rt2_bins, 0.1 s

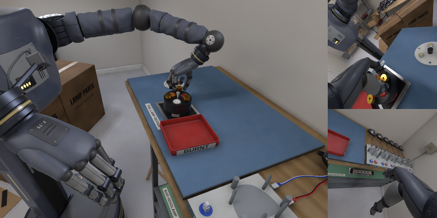R 431 -263 207, 0 0 -100, 100 0 0, 96, tips 15 -12 123, 21 106 124, 4 106 125, -13 107 122, -28 104 102. L 541 260 105, 0 -2 -100, 99 10 0, 27, tips 15 -26 124, 24 -68 125, 7 -68 126, -10 -40 66, -21 -39 60. Base. Camera 595 -430 497, -14 79 -59, 98 18 1

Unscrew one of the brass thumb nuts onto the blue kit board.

0 128 128 128 128 128 128 0 128 128 128 128 128 128 128 128 128 128 128 128 128 128 128 128 128 128 128 128 126 182 128 128 128 128 128 128 128 128 128 128 128 128 128 128 128 128 128 128
